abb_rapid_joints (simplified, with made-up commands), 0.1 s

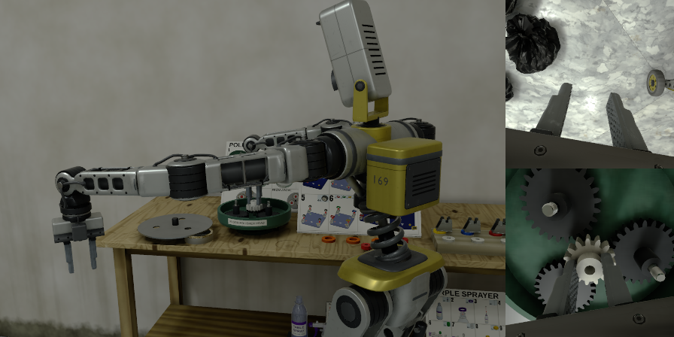R joints 89 -5 -103 38 -81 81 -74, 572 -3 106, 1 0 -100, -90 -44 -1, 26. L joints 82 84 -86 51 92 -86 -45, 332 689 131, 0 0 -100, -22 -98 0, 40. Torso joints 449. Base. Camera -802 1001 594, 79 -58 -21, -59 -80 -3
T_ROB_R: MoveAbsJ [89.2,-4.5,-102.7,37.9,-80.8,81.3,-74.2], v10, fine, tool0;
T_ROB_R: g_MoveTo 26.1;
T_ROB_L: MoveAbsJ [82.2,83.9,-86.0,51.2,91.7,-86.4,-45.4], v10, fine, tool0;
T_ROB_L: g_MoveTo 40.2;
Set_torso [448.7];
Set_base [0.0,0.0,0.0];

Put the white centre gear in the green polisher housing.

T_ROB_R: MoveAbsJ [88.7,-4.7,-102.9,37.6,-80.9,80.8,-74.3], v30, fine, tool0;
T_ROB_R: g_MoveTo 0.0;
T_ROB_L: MoveAbsJ [82.2,83.9,-85.9,51.3,91.7,-86.5,-45.3], v10, fine, tool0;
Set_base [0.1,0.1,0.0];
